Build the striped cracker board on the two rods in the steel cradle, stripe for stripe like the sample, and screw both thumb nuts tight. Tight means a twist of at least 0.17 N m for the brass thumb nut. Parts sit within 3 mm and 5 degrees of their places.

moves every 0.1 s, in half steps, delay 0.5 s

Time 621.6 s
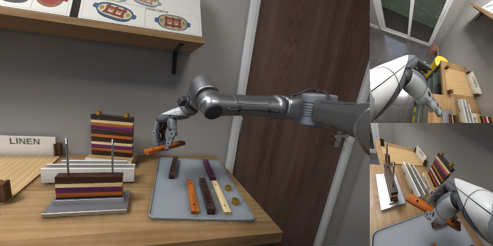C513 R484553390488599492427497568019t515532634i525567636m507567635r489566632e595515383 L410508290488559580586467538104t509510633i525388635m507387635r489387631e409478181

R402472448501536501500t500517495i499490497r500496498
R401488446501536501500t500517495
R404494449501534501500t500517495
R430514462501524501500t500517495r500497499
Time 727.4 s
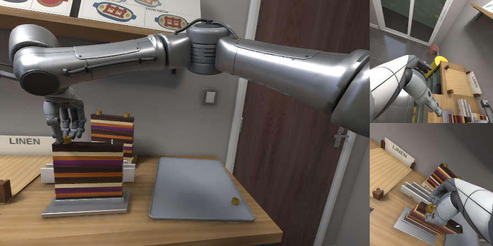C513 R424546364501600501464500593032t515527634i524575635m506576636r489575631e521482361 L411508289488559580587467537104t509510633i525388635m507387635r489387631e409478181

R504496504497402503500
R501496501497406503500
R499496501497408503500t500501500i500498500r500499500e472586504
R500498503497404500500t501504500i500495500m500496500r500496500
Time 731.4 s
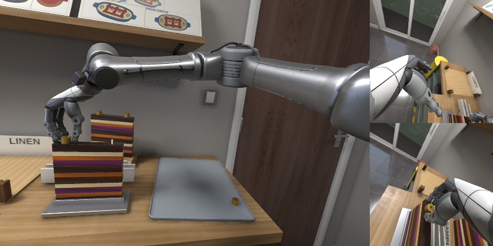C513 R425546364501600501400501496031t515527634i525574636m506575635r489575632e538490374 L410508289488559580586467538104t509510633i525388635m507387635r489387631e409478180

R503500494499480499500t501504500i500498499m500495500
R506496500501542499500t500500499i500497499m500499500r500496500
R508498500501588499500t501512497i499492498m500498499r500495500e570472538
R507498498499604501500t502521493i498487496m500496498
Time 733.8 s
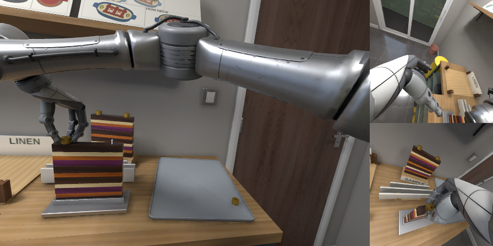C513 R424546364500600499544500590019t516533634i526568636m506569635r489562632e503487345 L410508289488559580586467538104t509510633i525388635m507387635r489387631e409478181

R510498504499386501500
R507498501499384501500e591496576
R504498498499384501500
R504498498499384501500i500499500
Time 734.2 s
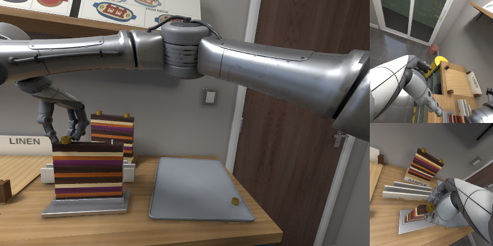C513 R423546364500600500530500595031t515527634i525574635m506574634r489571632e504486346 L410508289488559580586466537104t509510633i525388635m507387635r489387631e409478181

R504498501496384502500e574520550
R506498503496388502500
R504496504497396503500
R504498504497402503500
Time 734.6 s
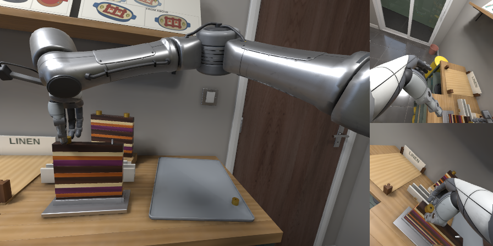C513 R424546364501600501443500582031t515527634i525575635m506575635r489575632e526482365 L410508289488559580586467537104t509510633i525388635m507387635r489387631e409478181

R501496501497406503500e491554508
R500496500497406503500m500499500r500498500e469590502
R501498501497402500500t500503500i500496500m500496500r500495500
R504500504497396500500t501506500m500495500r500494500
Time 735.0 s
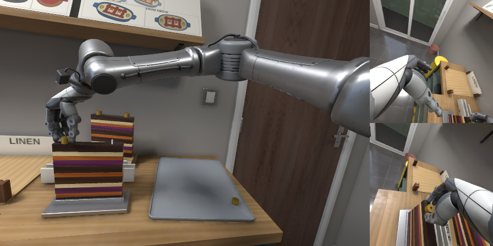C513 R425546364502600501403501525031t515527634i525574635m506575635r489575632e536484371 L410508289488559580586467537104t509510633i525388635m507387635r489387631e409478180

R503498497497422500500t501508500i500496500m500495500r500494500
R503500494497464500500t500503500i500496500m500495500r500495500
R505496497501524499500t500499500i500496500m500495500
R507498498501576499500t500501500i500499500m501500500r500497500
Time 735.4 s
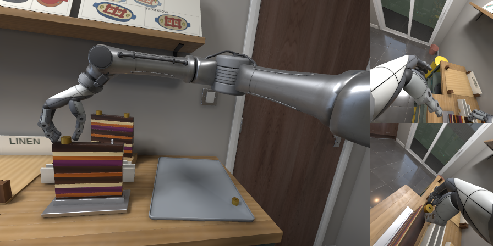C513 R424546364500600501409500459030t515527634i525574635m506574635r489574632e536494374 L410508289488559580586467538104t509510633i525388635m507387635r489387631e409478180

R508498500500602500500t501514496i499494498m500498498
R505498497499604501500t503526491i498488495m500495497r500498500
R501498496499602501500t503528489i498485494m499493497
R500498494500602503500t502526490i498484494e507488501
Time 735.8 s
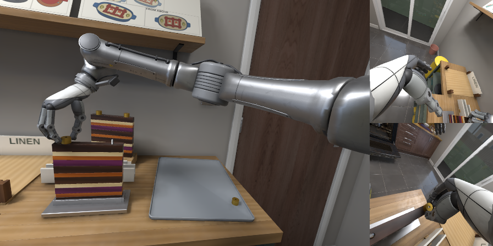C513 R424546365500600501429501429020t515531634i525568635m506567635r489566632e526502369 L410508289488559580586466537104t509510633i525388635m507387635r489387631e409478181

R500498494500602503500t502525490r500499500
R498498496501608501500t502525491i498485495
R497498497503614500500t502523491i498486495
R497498497503616500500t501522492m500496499
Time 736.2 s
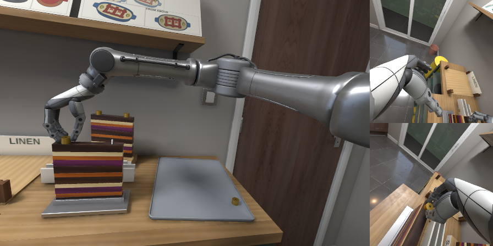C513 R425546365502600500400502494014t516535633i525567635m506565634r489564632e538494375 L411508289488559580586467538104t509510633i525388635m507387635r489387631e409478180

R497498497503616500500t501520493i498487496e407494439
R498498496503616500500t501519493i499488496m501497499e401484425
R500498497503616497500t500513496i499491497m500498499
R500500497503616497500t500504499i500497499m500499500e397492400
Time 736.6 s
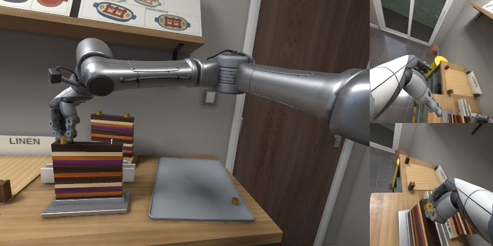C513 R425546364501600499424501565014t516536633i525567635m506565634r489563632e532493371 L411508289488559580586467538104t509510633i525388635m507387635r489387631e409478181

R500500497503606497500t500499500i499500500m499500500e407478391
R500498497503566500500i500501500r500501500
R501496499503516500500t500499500m500501500r500502500
R504498501501454499500i500501500
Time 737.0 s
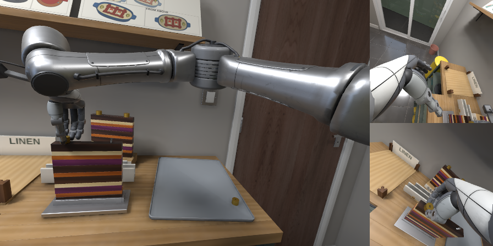C513 R424546364500600499496501600015t516536633i525568635m506566634r489563632e514491358 L410508289488559580586467538104t509510633i525388635m507387635r489387631e409478181

R506498503500410500500t500497500i500503500m500502499r500504500e563474564
R507498501499388501500t499494500i500505500m501505499r500507500e587484583
R506496500499384501500t499493500m501506500r500510500
R504496498499384501500t499496500i500502500r500507500
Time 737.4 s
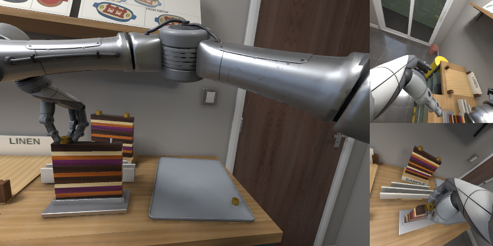C513 R424546364500600500544500590018t516534634i525569635m505567635r489563632e503488345 L410508289488559580586466538104t509510633i525388635m507387635r489387631e409478181

R504498501499386501500
R506498503497386503500e580518555
R506498503497386503500
R504496504497392503500
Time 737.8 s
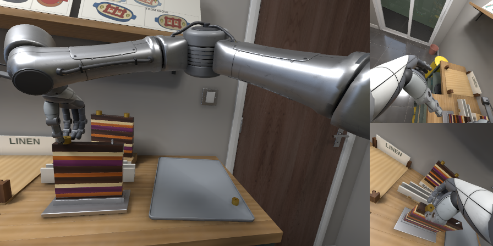C513 R424546364501600500482500598026t515530634i525573635m506571634r489569632e514484356 L410508289488559580587467537104t509510633i525388635m507387635r489387631e409478181

R503496503496400502500
R500496503496404502500
R500496503497404503500e480556501
R500496503499402501500t500502500i500498500m500498500r500497500
